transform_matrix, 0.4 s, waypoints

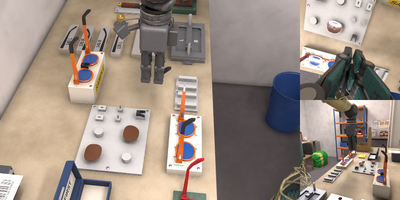R 700 126 163, 2 0 -100, 13 -99 0, 6. Camera 566 748 684, 16 -71 -69, -97 -24 2
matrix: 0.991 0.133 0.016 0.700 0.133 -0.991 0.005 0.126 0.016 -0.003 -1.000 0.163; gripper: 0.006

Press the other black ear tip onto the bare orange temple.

matrix: 0.991 0.134 0.004 0.652 0.134 -0.991 0.004 0.122 0.005 -0.003 -1.000 0.170; gripper: 0.000
